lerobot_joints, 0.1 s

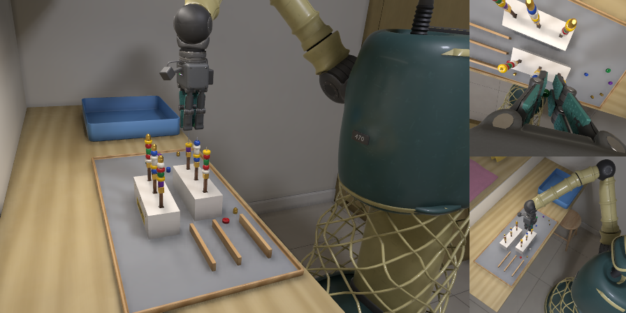R joints 148 28 33 114 -46 -59 51, 650 -152 216, 0 1 -100, -7 -100 -1, 13. Torso joints 538. Camera 1023 678 499, -48 -79 -38, -87 50 6
{"j1.pos": 148.4, "j2.pos": 28.0, "j3.pos": 33.4, "j4.pos": 114.1, "j5.pos": -45.9, "j6.pos": -59.5, "j7.pos": 50.9, "grip.pos": 12, "t1.pos": 537.7}

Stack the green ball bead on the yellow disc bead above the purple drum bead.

{"j1.pos": 149.4, "j2.pos": 30.1, "j3.pos": 30.6, "j4.pos": 114.2, "j5.pos": -46.8, "j6.pos": -59.9, "j7.pos": 50.9, "grip.pos": 0, "t1.pos": 538.9}
